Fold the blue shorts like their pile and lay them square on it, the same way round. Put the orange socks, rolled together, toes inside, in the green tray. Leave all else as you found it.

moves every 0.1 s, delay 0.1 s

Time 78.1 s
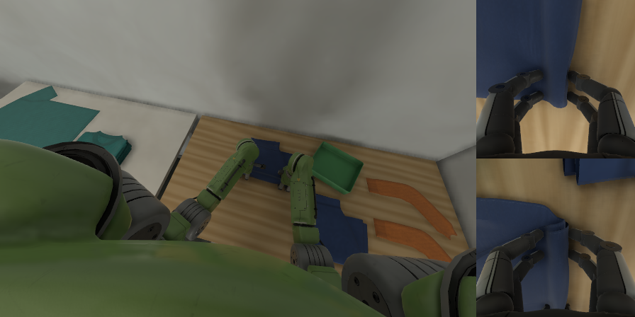C561 R557692325502599511470511405032t518476647i518524647m482525646r482474647e550634242 L509692341502599511470511405032t519523647i518475646m482474646r482524647e462632272

R501501502t500505500i500494500m500495500r500505500 L501501502t500495499i500505500m500504500r500494499
R501501502t500506500i500494500m500495500r500505500 L501502502t500494499i500505500m500504500r500494499
R501501501t500506500i500494500m500495500r500505500 L500502502i500505500m500504500r500494499
R501501501t500506499i500494499m500495500r500505500 L500502502t500497500i500505500m500504500r500494500
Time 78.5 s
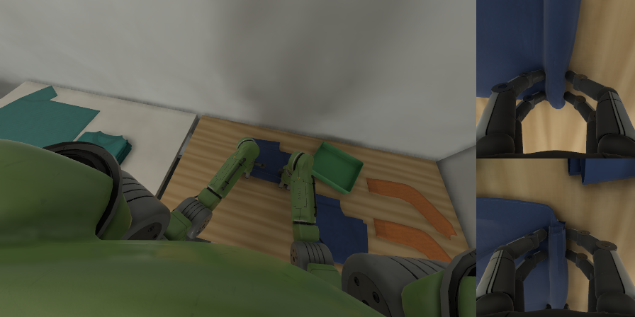C561 R558692327502599511470511405022t518482647i518519647m482521647r482479646e550634244 L509692342502599511470511405026t519520647i518478647m482478646r482520647e463632273

R501502502t500506499i500493499m500495500r500505500 L500502502t499500500i500505500m500505500
R501502502t500507499i500493499m500494500r500505500 L501502502i500506500r500494500e502503503
R501501502i500498499m500493499r500505500e500498503 L501503502i500506500m500505500r500492499e502505503
R501501502t500501500m500492499r500506500e500496503 L501503503i500506500m500506500e502503503
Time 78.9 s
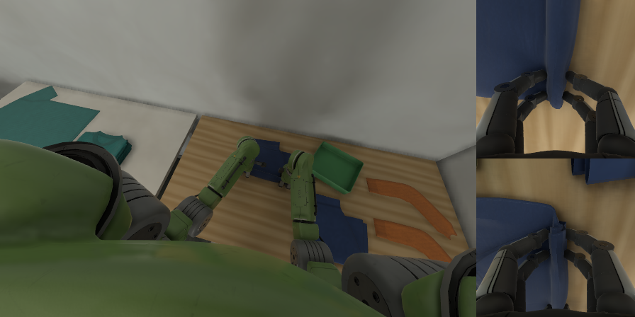C561 R558692328502599511470511405016t518486647i518518648m482519648r482482647e550633245 L510691343503599510470511405025t518522647i518481647m482480647r482518648e463632274

R501502502m500495499r500506500 L500503502t501498499i500507499r500497498
Rm500497499r500507499 Li500507499m500507499
Rt500500499i500498499r500505499 Li500504499m500507499
Rt500512495i500483494m500480492r500517493 Lt500498499i500502499m500507499r500497499
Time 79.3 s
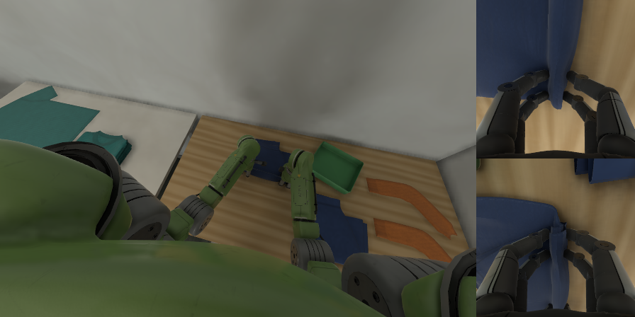C561 R558692329502599510470511405017t518486647i518519647m482520648r482485648e550633246 L510692344503599511470511405023t519523647i518484647m482483647r482518647e464632275

Rt500522490i500469485m500466483r500530484 Lm500504499r500498499
Rt500528484i500460476m500457474r500539475 Lt500488496i500517493m500516493r500483493
Rt500524486i500465478m500462476 Lt500478491i500531485m500530484r500469485
Lt500471486i500539476m500538475r500460476
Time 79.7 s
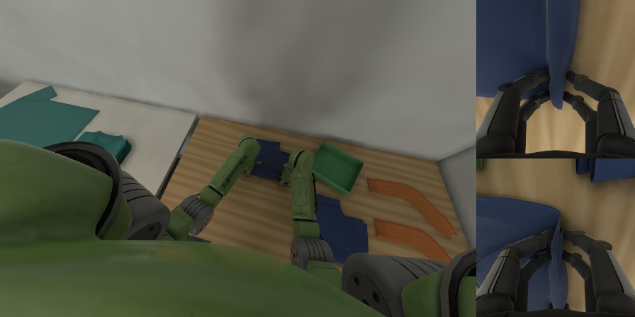C561 R558692329502599511470511405004t518492644i518512645m482512646r482488646e550633245 L510691344503599511470511405007t518514644i518491644m482490645r482512645e464632274

Lt500478489i500533479m500534478r500465479
Lm500533479
hold
Lt500481490
L498503499
R501498499 L498499500
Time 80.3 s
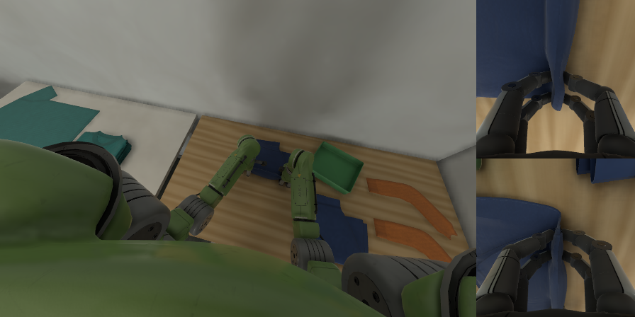C561 R558692329502599511470511405004t518493644i518512645m482512646r482488645e550633245 L510692344503599511470511405004t519512643i518492644m482491644r482511644e464632275

R501493500499500499500 L498494500
R501489502 L499490501
R501485503m500463477 L500486503
R501483503 L500483504
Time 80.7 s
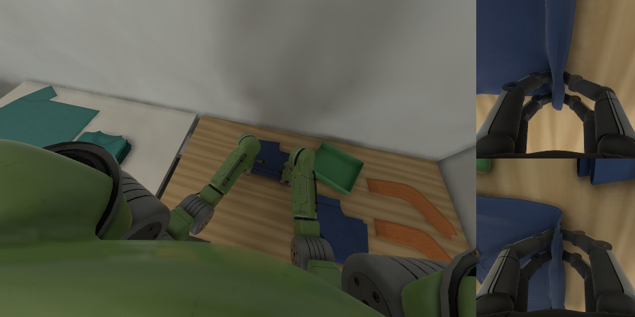C561 R558688329503599510470510405004t518493644i518512645m482512646r482489645e550632246 L510688344502599510470510405003t519512643i518492644m482492644r482511644e464631275

R501481503 L500481504499500500500
R501480504 L500480503
R501479504499501499500 L500479504
R501478504 L501479504
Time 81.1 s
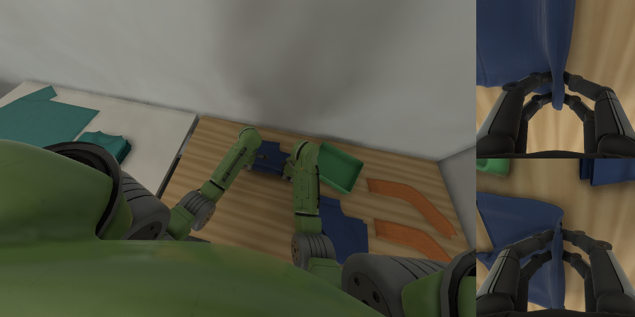C561 R559679331503600509470510405004t518493644i518512645m482512646r482489645e550629249 L510680346502600509470509405003t519512643i518493644m482492644r482511644e465628277

R501476505501500500500 L501477504501500500500
R502475505502499500500 L501475504502499500500
R502473505502499499500 L501473504502499500500
R501473505502499499500 L501472504502500500500
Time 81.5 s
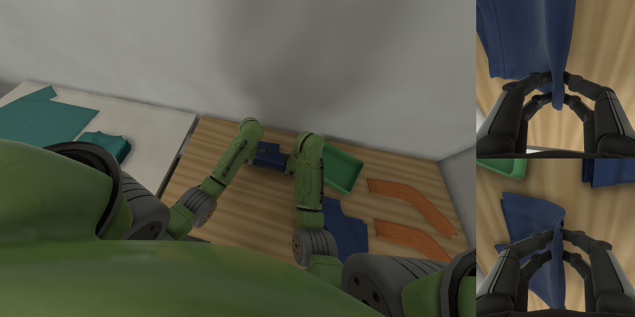C561 R559669334504599511471512405004t518493644i518512645m482512646r482489645e551626252 L511669348502599511471511405003t518512643i518493644m482492644r482511644e467625279

R501473505 L501472505502500500500
R501472505502499499500 L500473505502499499500
R501472506 L501473504502499499500
R501473505502499499500i500466479 L500472503502499500500
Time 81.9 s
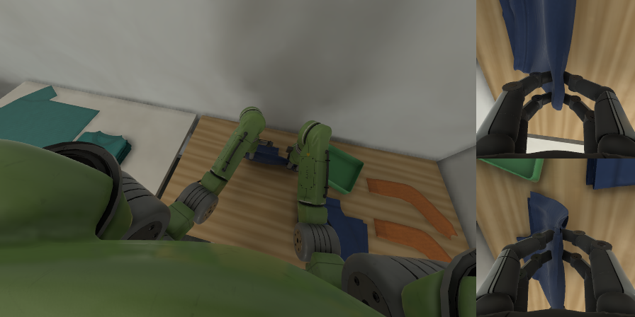C561 R560657336504599514472514405004t518492644i518512645m482512646r482489645e551622255 L512658351503599514472515405003t518512643i518493644m482492644r482511644e468620281

R501472505 L501472503502499500500
R501472504502500499500 L501472503502499499500
R501472503503499499500 L501472502502499499500
R500471503503499499500 L500472502503500499500
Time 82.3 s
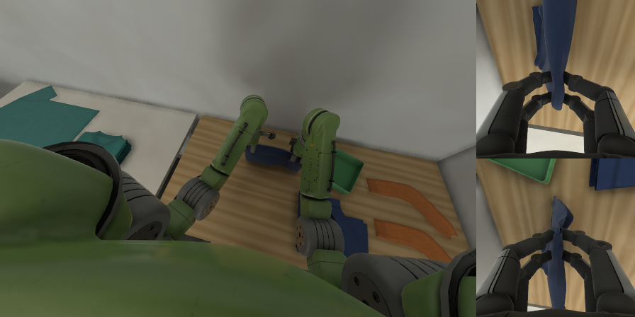C561 R560646339506598517473518405004t518492644i518512645m482512646r482489645e551616258 L512646352504598517473518405003t518512643i518493644m482491644r482511644e469615283

R500471503503499499500 L500472502503500499500
R501473503503499499500 L500473502503499499500
R501475502503499499500 L500474501503499499500i500532479m500533479
R500476502503500499500 L500476501503499499500e503493505
